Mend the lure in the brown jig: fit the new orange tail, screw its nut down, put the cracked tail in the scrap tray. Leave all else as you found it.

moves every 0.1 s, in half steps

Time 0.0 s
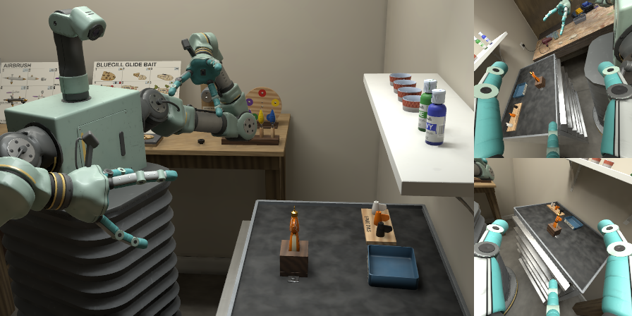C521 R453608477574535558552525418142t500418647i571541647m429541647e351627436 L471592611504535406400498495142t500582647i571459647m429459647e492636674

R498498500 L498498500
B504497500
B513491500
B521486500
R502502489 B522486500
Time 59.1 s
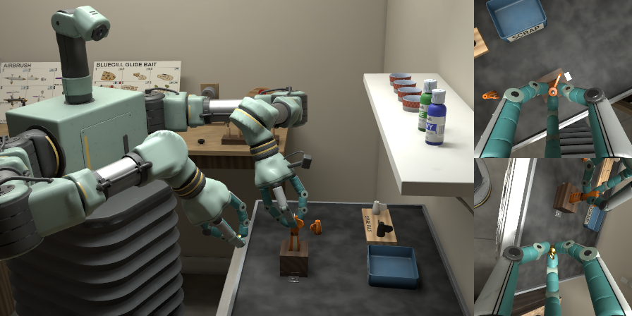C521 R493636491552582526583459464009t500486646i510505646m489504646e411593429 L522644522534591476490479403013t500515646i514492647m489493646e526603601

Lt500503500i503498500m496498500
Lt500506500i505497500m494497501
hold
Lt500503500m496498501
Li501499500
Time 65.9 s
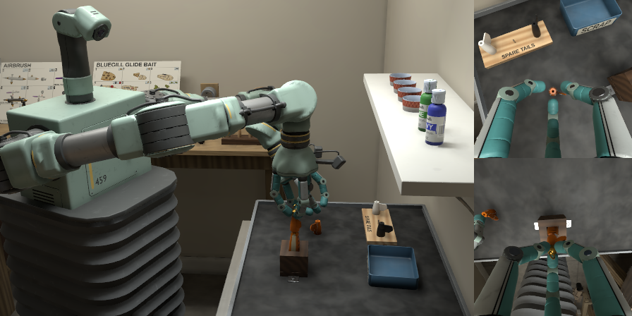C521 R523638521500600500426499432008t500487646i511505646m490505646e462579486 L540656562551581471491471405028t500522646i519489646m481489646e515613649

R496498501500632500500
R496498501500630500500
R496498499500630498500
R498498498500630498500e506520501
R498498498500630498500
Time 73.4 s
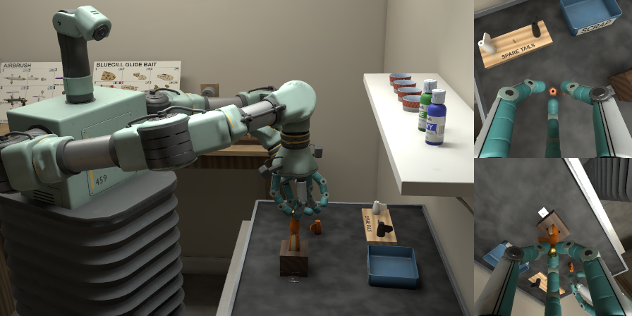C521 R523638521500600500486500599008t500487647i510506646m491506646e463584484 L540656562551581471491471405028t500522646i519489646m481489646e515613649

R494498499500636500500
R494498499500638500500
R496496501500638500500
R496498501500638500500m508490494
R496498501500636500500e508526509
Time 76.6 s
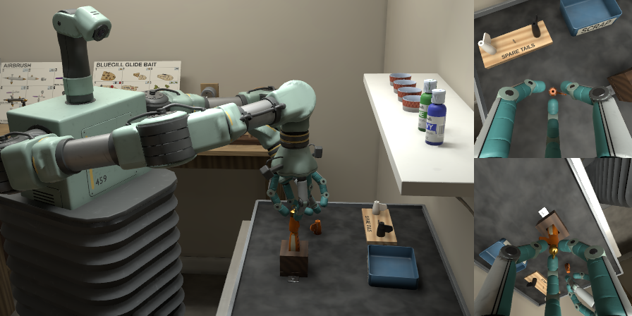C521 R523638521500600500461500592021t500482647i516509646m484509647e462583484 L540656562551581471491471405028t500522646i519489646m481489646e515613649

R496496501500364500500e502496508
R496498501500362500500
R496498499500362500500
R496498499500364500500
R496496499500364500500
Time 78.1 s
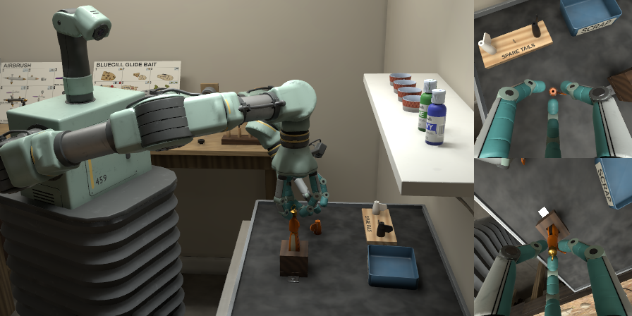C521 R523638521500600499537500407021t500482647i516509646m484509647e461576486 L540656562551581471491471405028t500522646i519489646m481489646e515613649

R496498499500362500500
R496498499500362500500e503506504
R496496499500372500500t500505500i497499501m504498500
R496498499502414500500m505498500
R496498499500468500500t500506500i496498500m505498500
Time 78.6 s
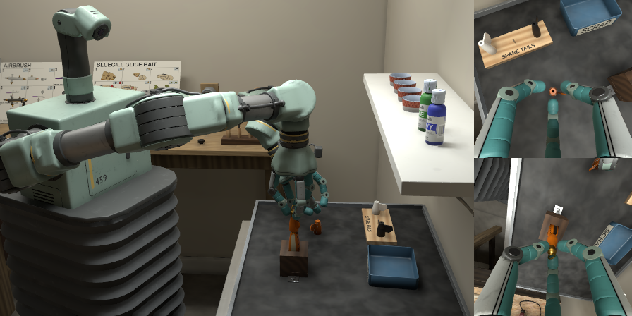C521 R523638521500600500595500468016t500485647i515508647m486508647e461576486 L540656562551581471491471405028t500522646i519489646m481489646e515613649

R496498499500538500500t500506500i495497500m505497500
R496498499500592500500t500501500i495497500m500499500
R496498499500624500500i495497499
R496498499500636500500t500505498i495498497m506496497
R496498499500636500500t500510496i492497495m511493494
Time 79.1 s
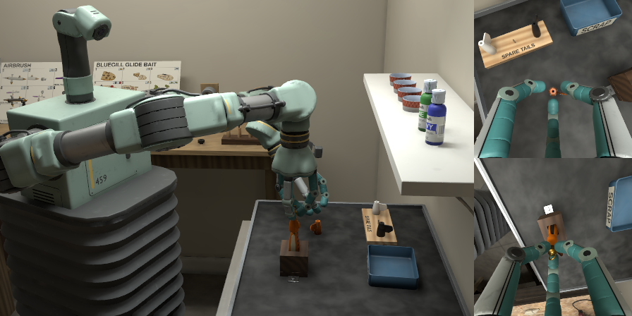C521 R523638521500600500560500420011t500487647i510505647m487508648e461576486 L540656562551581471491471405028t500522646i519489646m481489646e515613649

R496496501500638500500t500513494i489495493m515490491
R496496499500636500500t500511494
R496496501500638498500i489494493
R496496499500636498500m513490492e506516501
R496496499500638498500
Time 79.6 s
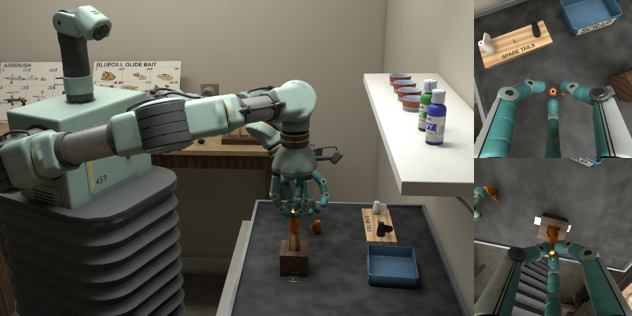C521 R523638521500600500461500408008t500489647i510505646m489508647e461577486 L540656562551581471491471405028t500522646i519489646m481489646e515613649

R496496499500636500500
R496496499500638500500
R496496501500636500500
R494496501500638500500i489496494m513489492
R494498499500636500500
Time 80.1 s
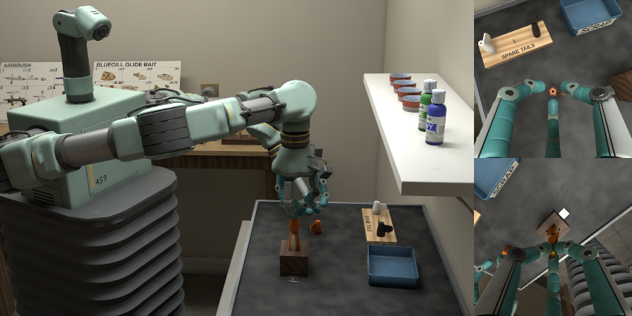C521 R523638521499600500401500487008t500489647i510505646m489508647e462579485 L540656562551581471491471405028t500522646i519489646m481489646e515613649

R496498499500638500500
R496498499500636500500e507520503
R496496499500638500500
R496498499500636500500
R496498499500638500500
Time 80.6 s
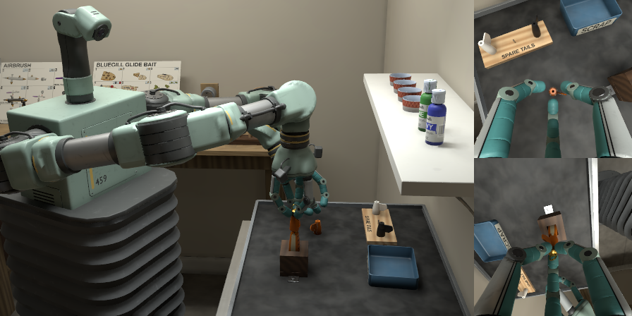C521 R523638521500600501447499585008t500489646i510506646m488507647e462582484 L540656562551581471491471405028t500522646i519489646m481489646e515613649

R496498499500636500500
R496496499500638500500
R496496499500636500500
R496498501500636500500e507524505
R496498499500636500500
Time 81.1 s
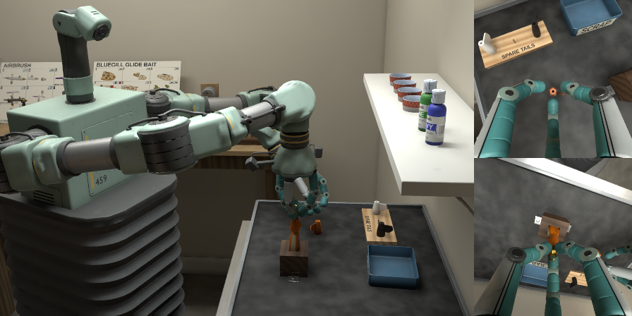C521 R523638521500600500546499589008t500489646i509506646m488507647e463585483 L540656562551581471491471405028t500522646i519489646m481489646e515613649

R496498501500638500500
R496498499500638500500
R496496501500630500500
R496496499500590500500t499509495m515490491
R496498501500546500500
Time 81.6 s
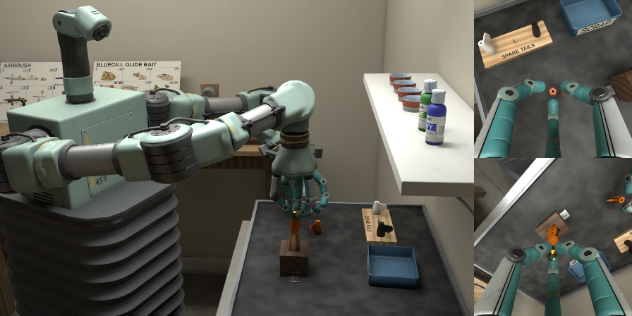C521 R523638521500600500598500519008t500489646i509506646m488507647e464589483 L540656562551581471491471405028t500522646i519489646m481489646e515613649

R494498499
hold
hold
hold
R496496499500496500500t499507496i493497496m511492493
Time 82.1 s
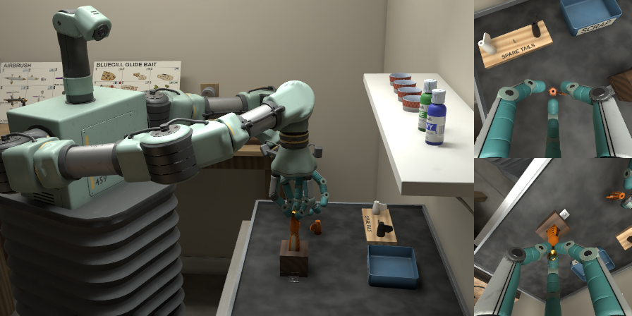C521 R523638521500600500599500516008t500489646i509506646m488507647e464590483 L540656562551581471491471405028t500522646i519489646m481489646e515613649

R496496499500486500500t500502499i498499499m504497498
R496496499500448500500t500499500i501500500m499500500
R496496501500406500500t500498500i502501500m498501500
R496498499500376500500t500497500i503502500m498502500
R498498498500366500500t500496500i504502500m497503500
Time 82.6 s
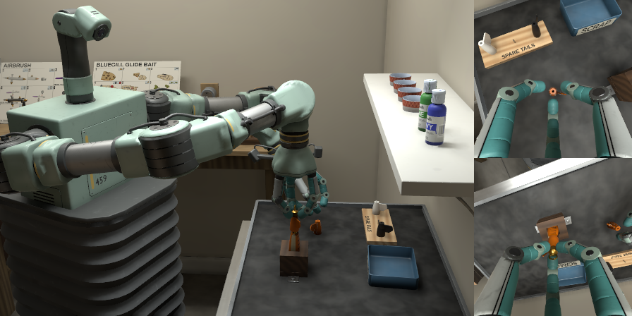C521 R523638521500600500581500559013t500486647i512507646m486508647e463587483 L540656562551581471491471405028t500522646i519489646m481489646e515613649

R498498498500364500500t500495500i504502500m497502499
R498496498500362500500m498501499
R496496499500362500500e502492508
R496496501500362500500
R494498501500364500500m501500500
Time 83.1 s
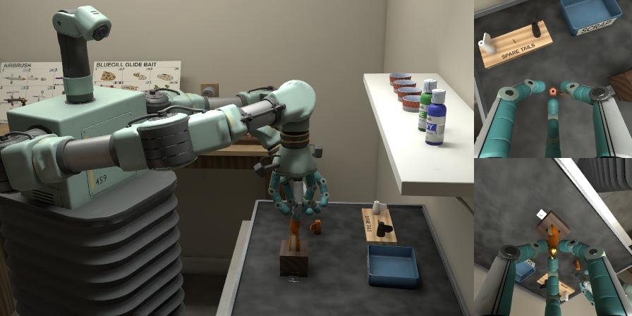C521 R523638521500600500480500598021t500481647i515509646m483510646e463584484 L540656562551581471491471405028t500522646i519489646m481489646e515613649

R496498499500364500500
R496498499500362500500
R496498499500362500500
R496498501500362500500
R496496499500364500500
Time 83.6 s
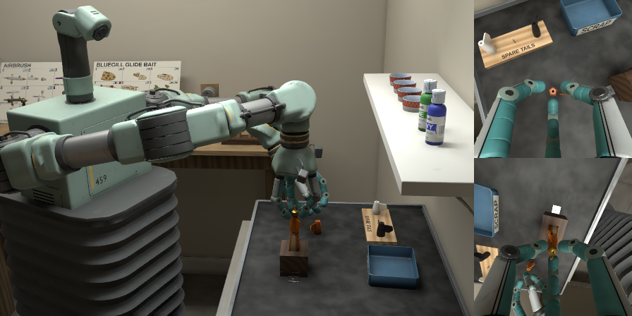C521 R523638521500600500405500532021t500481647i515509646m484510646e462581485 L540656562551581471491471405028t500522646i519489646m481489646e515613649

R496496499500364500500
R496496499500364500500
R496498501500362500500
R496498499500362500500
R496498499500362500500
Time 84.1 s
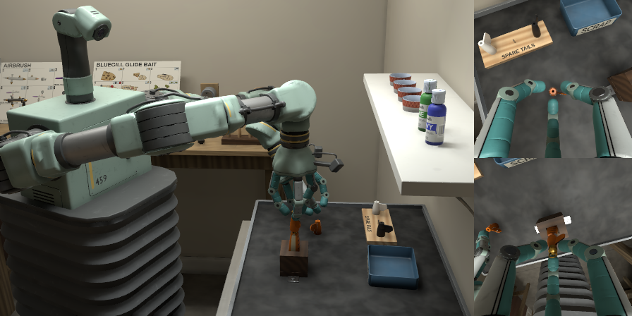C521 R523638521500600499424500435021t500481647i515509646m484510646e462578486 L540656562551581471491471405028t500522646i519489646m481489646e515613649

R496498499500364500500
R496496499500364500500e503504505
R496498499500364500500
R496498499500362502500
R496498499500362500500
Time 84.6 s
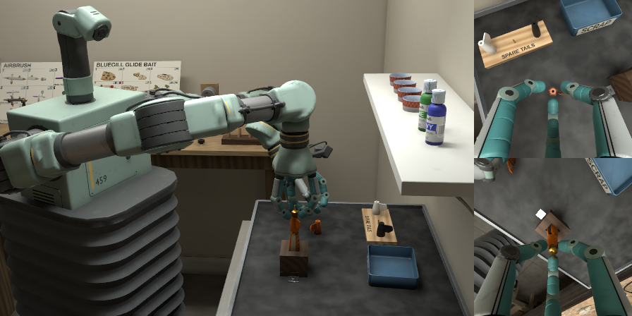C521 R523638521500600499518499402021t500481647i515509646m484510646e461577486 L540656562551581471491471405028t500522646i519489646m481489646e515613649

R496496501500362500500
R496496501500364500500
R496496499500364500500
R496498499500372500500t500504500i497498500m503498500
R496498499500412500500t500505500m504497500
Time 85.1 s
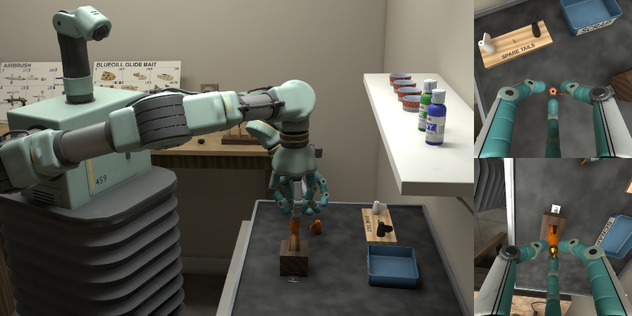C521 R523638521500600500589499455020t500482647i515509646m485509646e461575486 L540656562551581471491471405028t500522646i519489646m481489646e515613649

R496498499500466500500t500505500i497498500
R496498499500538500500t500505500i496498500m504497500
R496498499500592500500t500505500i496498500m504498500 L496500499
R496498499500626500500t500500499i501500500m502499500 L498516500
R496498501502636500500t500503498i496498497m505497497 L498534500
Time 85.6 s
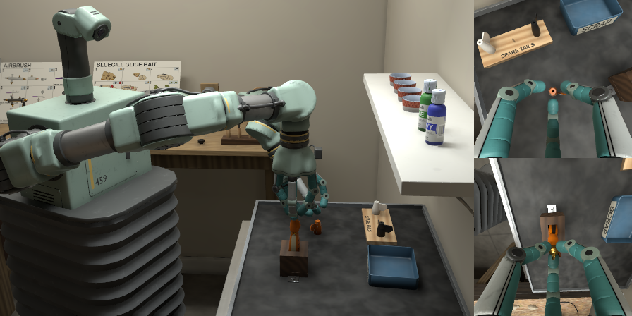C521 R523638521500600499568500427011t500487647i513507647m488508647e461575486 L540657562551581471491471405028t500522646i519489646m481489646e515613649

R496498501502636500500t500507496i491495495m509493494e506516501 L498550502
R496498499500636500500t500510495i487494493m512492492 L498552502
R496498499500636500500m510492493 L496542501
R496496499500638500500 L496528499t500497500i497502500m503502500
R496496499500636498500 L496514499t500496500i496502500m504502500
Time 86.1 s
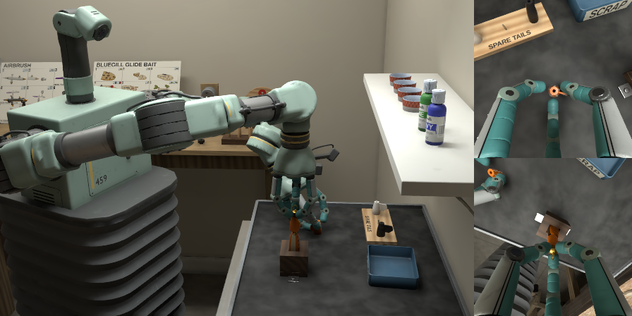C521 R523638521500600500482500402008t500488646i511507646m490507646e461577486 L540667563551581471491471405027t500522646i519489646m481489646e514618650

R496496499500636500500 Lt500496500i496502500m504502500
R496496499500636500500 Lt500496500i496502500m504502500
R496496499500638500500 Lt500496500i496503500m504503500
R494496501500638500500e509520502 Lt500496500i496503500m504503500
R494496501500636500500 Lt500496500i496503500m505503500
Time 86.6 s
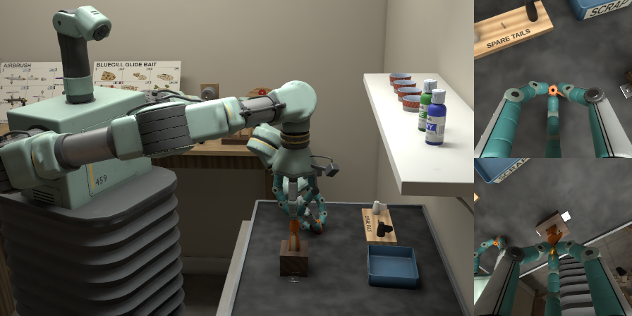C521 R523638521500600500406500466008t500488646i511507646m490507646e462579485 L540668563551581471491471405016t500516647i514492647m487492647e514619650

R496496499500636500500 Lt500498499i497502498m503502498
R496498499498636500500 Lt500494497i492504495m507504495
R496496499498638500500i490494494m509491494 Lt500491495i487507492m511507492
R496496501500638500500 L498496498t500491495
R496496499500636498500 L498490498m509505495
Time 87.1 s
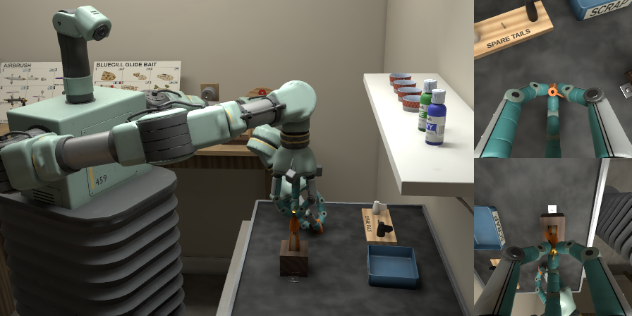C521 R523638521500600500430500571008t500488646i511506646m490506646e462582485 L540668563551581471491471405011t500514646i512492646m490494645e514619650

R496498499500636500500 L498482498i490508494
R496498499500636500500 L496466499
R496498499500638500500 L496452501i490509494m508505496
R496496499500636500500 L496442501
R496498499500636500500e507522505 L496442499
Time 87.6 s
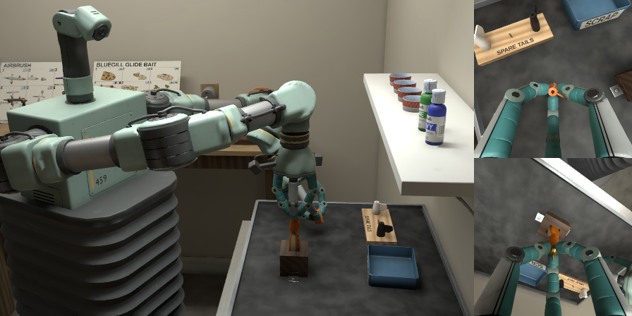C521 R523638521500600500515500599008t500488646i511506646m490506646e463584484 L540661563551581471491471405011t500515646i512493646m490494645e514615650

R496498499500636500500 L498446498
R496498499500638500500 L498454498
R496496499500638500500 L498464498
R496496501500630500500 L498476498
R496498501500590498500 L498486498
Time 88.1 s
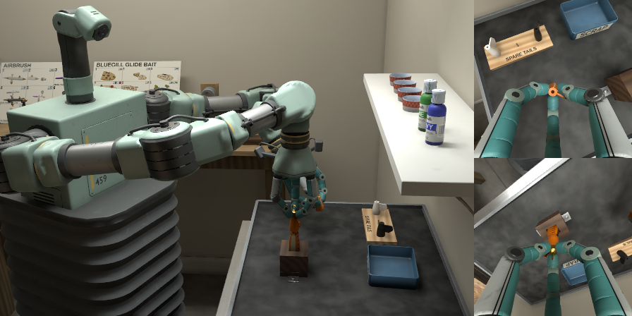C521 R523638521500600500593500538008t500488646i511506645m490506646e463588484 L540652563551581471491471405011t500515646i512493646m490494645e515611649

hold
R494498499500512498500t500508496i492494496m507492495 L496496501
Rt500507497i494496497m505493496 Lt500491496i490510493
hold
hold
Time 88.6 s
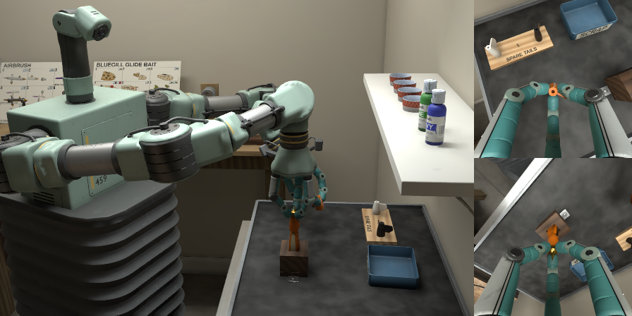C521 R523638521501600500598500518009t500488646i511506646m489505646e463589483 L540651563551581471491471405011t500515646i512493646m490494645e515611649

R496498499500496500500t500505497i495497497m505495497
R498498498500486500500t500502499i498499499m502498499 Lt500494497i493507496m503502499
R498496500500452500500t500499500i501500500m499501500
R496496501500412500500t500498500i502501500m498501500 Lt500493497
R496496499500384500500t500497500i503502500m497502500
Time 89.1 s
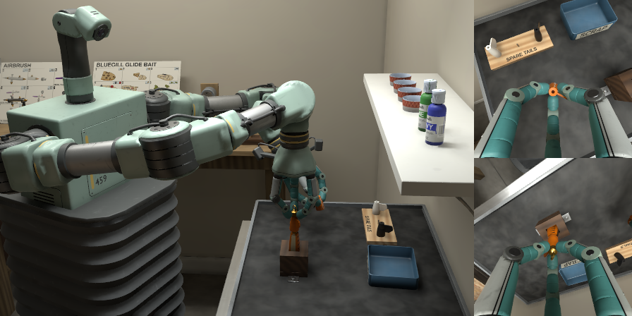C521 R523638521500600500587500550013t500486647i512507646m487506646e463588483 L540651563551581471491471405012t500515646i513493646m489494646e515611649

R496496499500374500500t500497500i503502500
R496494499500374500500t500497500m498502500
R496494499500374500500e502492508
R496494499500374500500i501501501m499501500
R496496499500372500500t500499500m499501500
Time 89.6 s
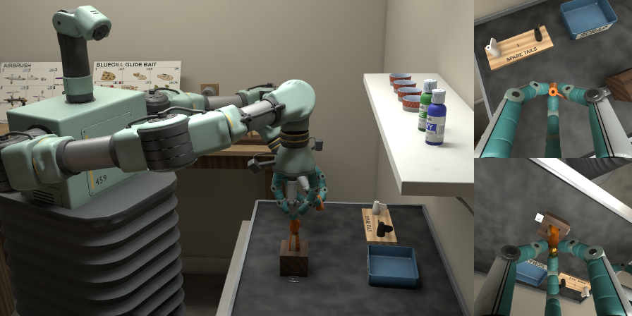C521 R523638521500600500509500600019t500482647i515509646m485508646e463584484 L540651563551581471491471405012t500515646i513493646m489494646e515611649

R496496501500372500500
R496494499500374500500
R496494501500374500500
R496494499500374500500 Li493508495m502502498
R496496501500372500500
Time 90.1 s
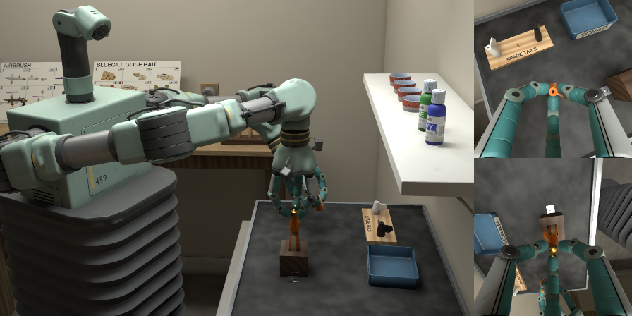C521 R523637521499600500423500564021t500482647i516509647m484509646e462581485 L540651563551581471491471405012t500515646i513493646m489494646e515611649

R496494499500372500500
R496494499500372500500
R496494499500374500500
R496494499500374500500
R496494499502374500500
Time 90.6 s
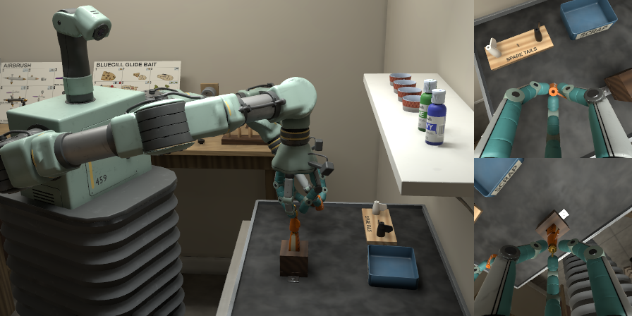C521 R523636521500600500404499473021t500482647i516509647m484509646e462578486 L540651563551581471491471405012t500515646i512493646m489494645e515611649

R496494499502372500500
R496496499500372500500
R496496499500372500500
R496496501500372500500e502502508 Lt501492496m502502499
R496494501500374500500
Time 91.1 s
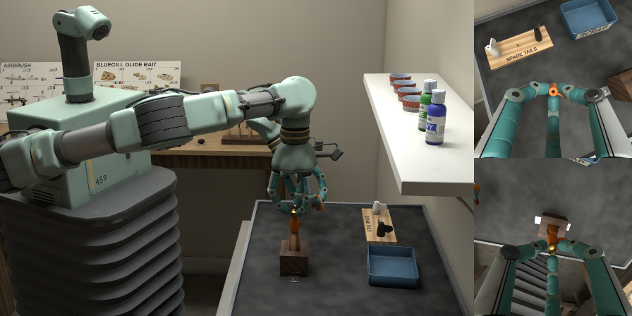C521 R523636521500600500468499405021t500482647i516509647m484509646e461576486 L540651563551581471491471405012t500515646i512493646m489494645e515611649

R496494499500380500500
R496496499500416500500
hold
hold
Rt500504500i496497500m503498500
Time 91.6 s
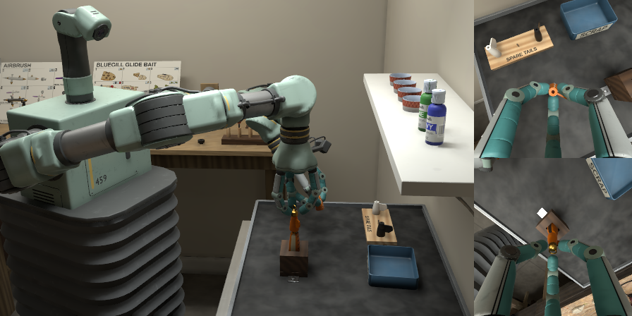C521 R523636521500600499514499401021t500482647i516509647m484509646e461575487 L540651563551581471491471405012t500515646i512493646m489494645e515611649

Rt500505500i495497500m504498500
Rt500505500
Rt500505500i495497500m504498500
Rt500505500i495497500m504498500
Rt500505500i495497500m504498500
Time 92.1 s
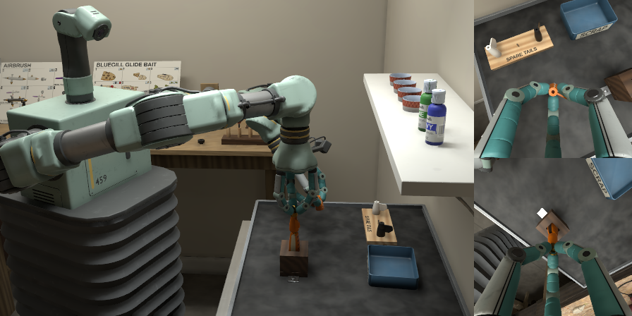C521 R523636521500600499514500401007t500489647i509505647m489506647e461575487 L540651563551581471491471405012t500515646i512493646m489494645e515611649

Rt500505500i494497499m504498500
Rt500505498i493496496m506496497
Rt500505497i493496495m508495495
R496498499500510500500t500507496i491495495m510494494
R496498499500524500500
